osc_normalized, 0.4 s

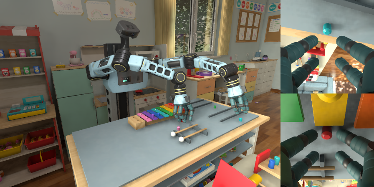R 536 98 32, 27 0 -96, 0 100 0, 25, tips 18 -21 131, 19 20 131, -19 20 131, -19 -20 131. L 687 355 70, 39 11 -92, -26 96 0, 24, tips 18 20 131, 19 -20 131, -19 -20 131, -19 20 131. Base. Camera 1058 -470 390, -83 48 -27, 51 86 -4

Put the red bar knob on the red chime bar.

[-0.001, -0.003, 0.003, 0.000, 0.000, 0.000, 0.65, 0.000, 0.033, 0.000, 0.000, -0.023, 0.001, 0.000, -0.029, -0.003, 0.000, 0.032, 0.000, 0.000, 0.000, 0.000, 0.000, 0.000, 0.000, 0.57, 0.000, 0.000, 0.000, 0.000, 0.000, 0.000, 0.000, 0.000, 0.000, 0.000, 0.000, 0.000, 0.000, 0.000, 0.000]
